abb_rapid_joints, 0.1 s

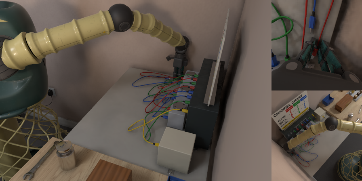R joints 108 -1 27 54 -29 -58 70, 975 -17 19, 2 3 -100, 70 71 4, 20. Torso joints 637. Base. Camera 401 -1113 709, 21 81 -55, 97 -26 0
MoveAbsJ [108.0,-0.9,27.2,53.9,-28.8,-57.8,70.3], vmax, fine, tool0;
g_MoveTo 19.7;
Set_torso [637.1];
Set_base [0.0,0.0,0.0];

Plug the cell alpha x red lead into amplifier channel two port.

MoveAbsJ [107.9,-0.9,27.2,53.7,-28.8,-57.9,70.2], vmax, fine, tool0;
g_MoveTo 0.0;
Set_base [0.2,0.0,0.0];
